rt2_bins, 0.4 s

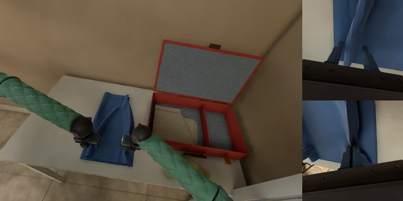R 614 -172 35, -7 37 -93, 27 -89 -37, 3. L 563 3 35, -1 0 -100, 19 -98 0, 46. Base. Camera 357 -304 799, 64 10 -76, 30 -95 12

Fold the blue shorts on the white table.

0 128 128 128 128 128 128 255 128 129 123 128 128 128 148 128 128 128
